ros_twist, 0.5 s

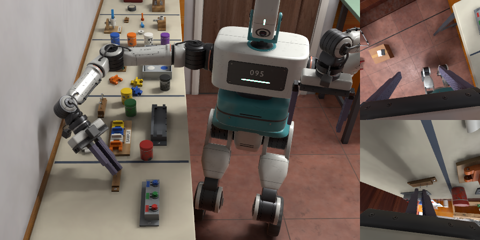R 519 -398 46, 27 71 -65, -94 35 0, 13. L 397 190 264, 0 0 -100, 0 -100 0, 128. Base. Camera 1429 26 1008, -77 -18 -61, -24 97 2

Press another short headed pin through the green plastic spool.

right_twist: {linear: {x: 0.002, y: 0.001, z: -0.013}, angular: {x: 0.00, y: 0.00, z: 0.00}}
right_gripper: {position: 0.013}
left_twist: {linear: {x: 0.000, y: 0.000, z: 0.000}, angular: {x: 0.00, y: 0.00, z: 0.00}}
left_gripper: {position: 0.128}
cmd_vel: {linear: {x: 0.000, y: 0.000}, angular: {z: 0.000}}
